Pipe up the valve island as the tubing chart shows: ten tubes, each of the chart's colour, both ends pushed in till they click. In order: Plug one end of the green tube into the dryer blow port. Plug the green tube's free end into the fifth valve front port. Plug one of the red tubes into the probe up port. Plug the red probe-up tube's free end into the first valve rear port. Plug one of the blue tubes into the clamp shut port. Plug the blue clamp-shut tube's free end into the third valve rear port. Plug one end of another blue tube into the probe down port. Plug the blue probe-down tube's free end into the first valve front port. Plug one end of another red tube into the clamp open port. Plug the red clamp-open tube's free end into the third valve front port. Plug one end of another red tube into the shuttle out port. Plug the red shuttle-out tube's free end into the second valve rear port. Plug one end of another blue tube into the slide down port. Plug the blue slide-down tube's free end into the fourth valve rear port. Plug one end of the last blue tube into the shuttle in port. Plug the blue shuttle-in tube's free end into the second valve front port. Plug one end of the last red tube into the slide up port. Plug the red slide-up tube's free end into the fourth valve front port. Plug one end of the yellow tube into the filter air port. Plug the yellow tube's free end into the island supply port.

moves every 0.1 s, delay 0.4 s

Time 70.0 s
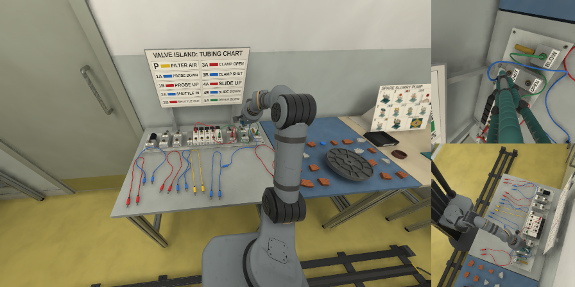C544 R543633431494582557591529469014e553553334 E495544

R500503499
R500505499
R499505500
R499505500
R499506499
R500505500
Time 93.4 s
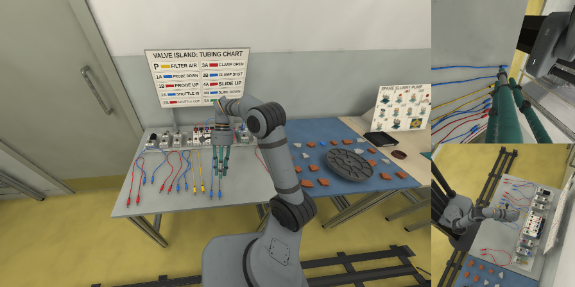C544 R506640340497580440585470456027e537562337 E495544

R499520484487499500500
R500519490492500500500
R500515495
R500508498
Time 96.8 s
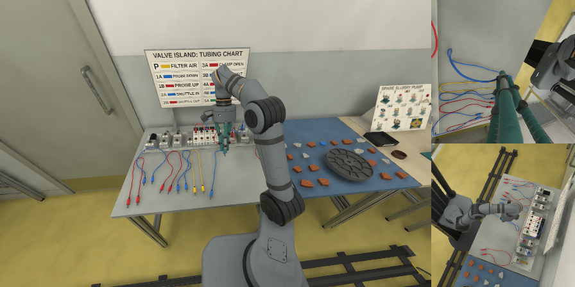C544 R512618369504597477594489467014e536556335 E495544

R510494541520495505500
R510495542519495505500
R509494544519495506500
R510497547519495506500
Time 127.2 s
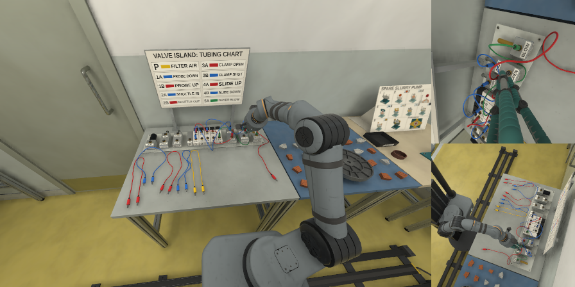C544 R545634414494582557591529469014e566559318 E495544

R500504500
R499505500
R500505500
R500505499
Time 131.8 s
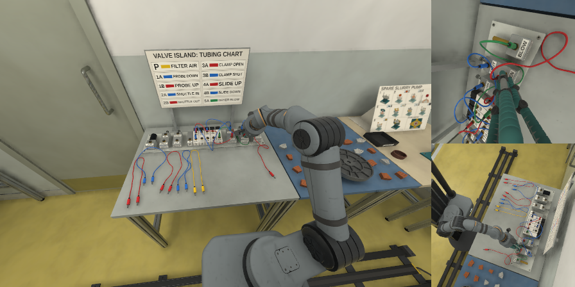C544 R545641414495581558591527469014e565561319 E495544

hold
R500499501500500500514
hold
hold
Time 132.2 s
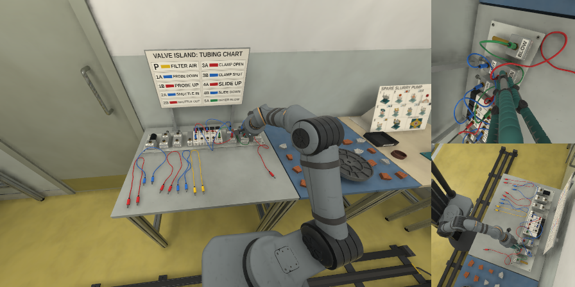C544 R545641414495582557591527469014e565561319 E495544

hold
hold
hold
R500493494
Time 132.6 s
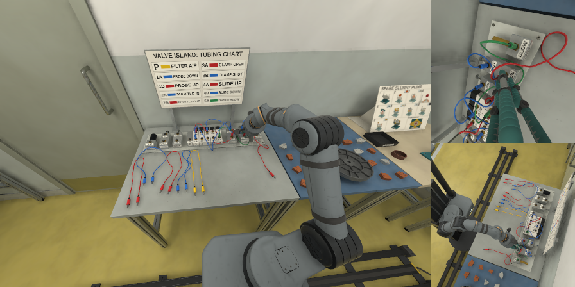C544 R545640414495582557591527469024e565561319 E495544

R501479485
R503469475499500500500
R506466468497499500500
R509471468492498499500
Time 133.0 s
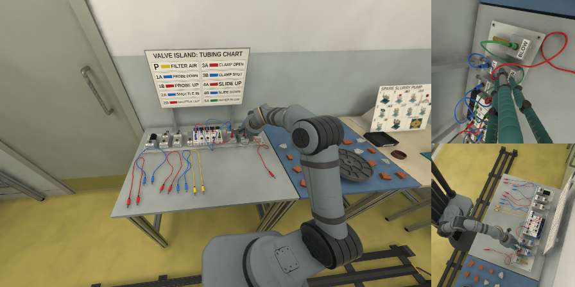C544 R545638412495582557591527469028e565560318 E495544

R511480471486496498500
R510488475482495497500
R510494477481495497500
R510498478481495497500
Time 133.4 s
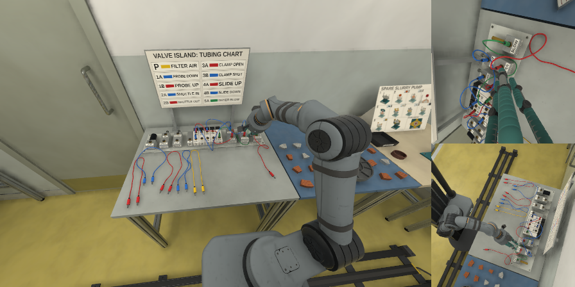C544 R548626401495584554592525469028e568552307 E495544

R511501480481495496500
R511503481481495495500
R510505482481495495500
R509506483481495495500
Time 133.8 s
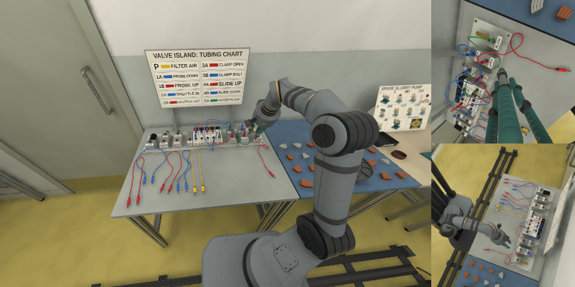C544 R552622391495595530595514472028e569551312 E495544

R509508484481495495500
R509510484482495494500
R509511485482495494500
R508512485482495493500
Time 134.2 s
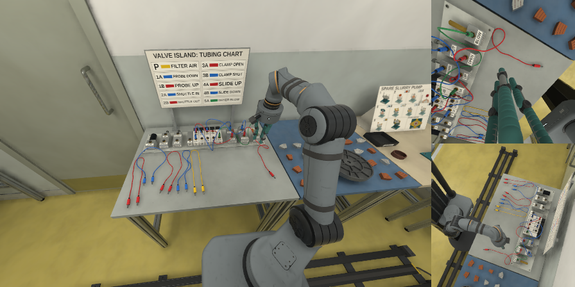C544 R557623382501600500598499478028e566554323 E495544

R508515486482495493500
R508517486482495493500
R508519486482495492500
R507520486484495492500
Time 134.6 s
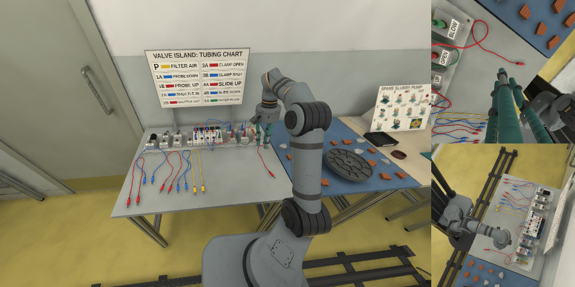C544 R560627376509597478598488486028e562558335 E495544

R507519487486495493500
R505514490490497495500
R502507496
hold
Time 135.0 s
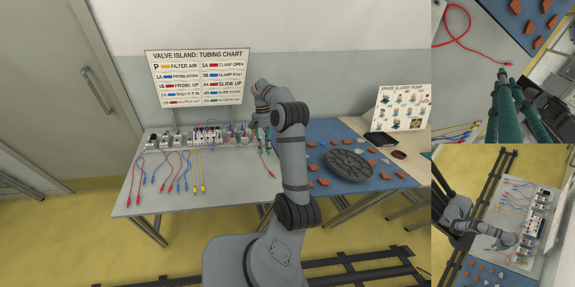C544 R564635370521587456597476498028e556565345 E495544

hold
R500500500
hold
hold
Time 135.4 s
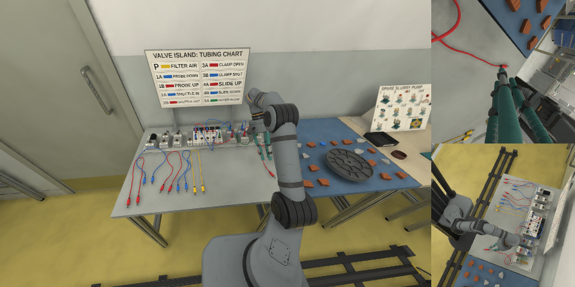C544 R565639368526582449596471503028e554568349 E495544

R504506492495500498500
R508512484489501495500
R510515482486502493500
R509516483485502492500
R508518484485502493500
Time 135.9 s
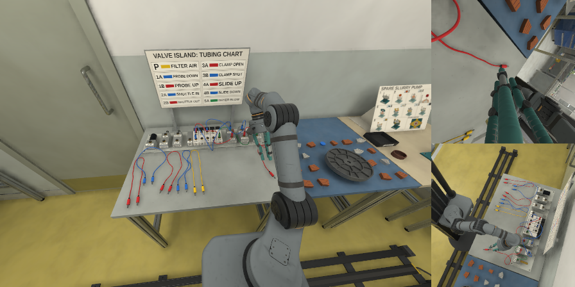C544 R566640367527580447595470504028e554568350 E495544

R507520486487501494500
R505519491493500497500e501520509
R502515496498500499500e503513502
R501508498
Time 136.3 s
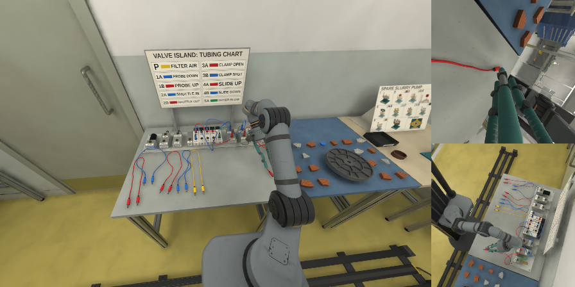C544 R570647359533563430592462509028e552577358 E495544

hold
hold
hold
hold
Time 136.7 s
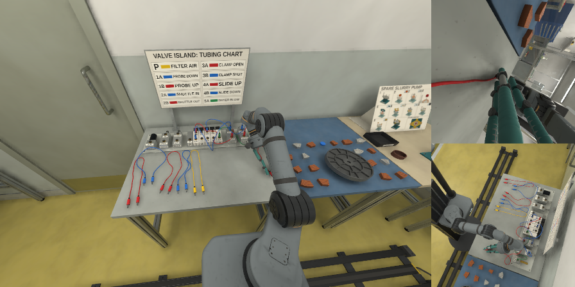C544 R571653356535557425591459511028e553584360 E495544

R500501501500500500472
hold
hold
R500501500
hold
